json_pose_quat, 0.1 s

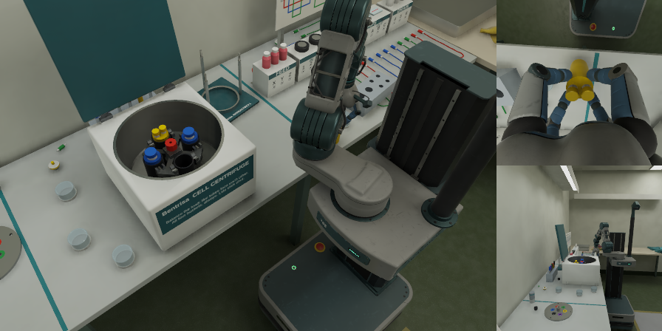R -171 -291 106, 0 0 -100, 75 -66 0, 43, tips 0 -30 157, 31 0 157, 0 31 157, -31 0 157. Base. Camera 668 302 1053, -39 -51 -77, -79 62 -1
{"arm": {"position": [-0.171, -0.291, 0.106], "rotation": [0.001, -0.912, -0.411, 0.000], "gripper": 0.043, "thumb": [0.000, -0.030, 0.157], "index": [0.031, 0.000, 0.157], "middle": [0.000, 0.031, 0.157], "ring": [-0.031, 0.000, 0.157]}, "base": [0.000, 0.000, 0.000]}

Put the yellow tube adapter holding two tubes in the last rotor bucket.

{"arm": {"position": [-0.162, -0.293, 0.140], "gripper": 0.028, "thumb": [0.000, -0.018, 0.151], "index": [0.011, 0.000, 0.148], "middle": [0.000, 0.010, 0.148], "ring": [-0.011, 0.000, 0.148]}}
